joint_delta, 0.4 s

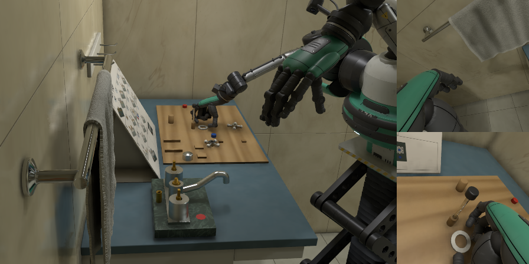R joints 98 125 -114 117 41 -44 86, 299 -607 16, 18 9 -98, 42 -91 0, 29, tips 16 16 107, 16 78 108, 6 43 75, -10 40 66, -22 39 59. L joints 99 40 -45 93 62 -108 37, 560 206 402, 0 0 -100, -100 0 0, 96, tips 15 12 123, 21 -106 124, 4 -106 125, -13 -107 122, -28 -104 102. Torso joints 211. Base. Camera 1053 780 669, -43 -81 -39, -89 45 5

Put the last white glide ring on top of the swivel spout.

R506487471482479521523499t500500500i500500500m500500500r500500500l500500500 L501498499498499500500500 B500500500
